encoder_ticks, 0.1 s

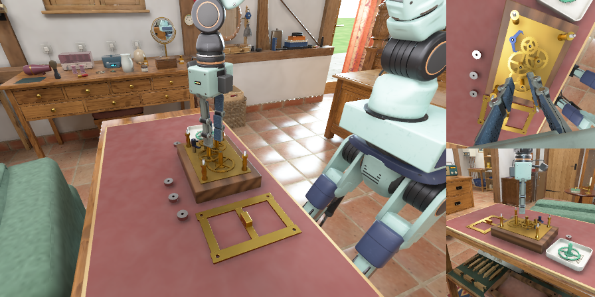R joints 3 31 -15 101 10 49 34, 511 -124 138, 0 0 -100, -83 -55 0, 30. Torso joints 374. Base. Camera 673 398 428, -29 -81 -52, -94 35 -1
2082,2398,1880,3199,2161,2606,2437,30,374,0,0,2048

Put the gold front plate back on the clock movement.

1961,2389,1820,3229,2200,2600,2751,30,374,0,0,2048
